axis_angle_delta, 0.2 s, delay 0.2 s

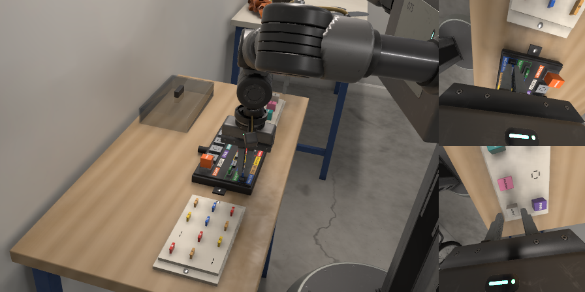R 353 -328 65, 1 0 -100, 96 -27 1, 38. L 467 95 48, 1 0 -100, 97 -26 1, 4. Camera 552 938 639, -2 -85 -53, -100 -1 7

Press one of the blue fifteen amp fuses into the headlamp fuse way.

right position: 0.2 0.0 -1.8; rotation: -0.09 0.99 0.10 0.2
left position: 0.0 0.0 -0.6; rotation: 0.08 0.99 -0.07 0.5; gripper: 0.0
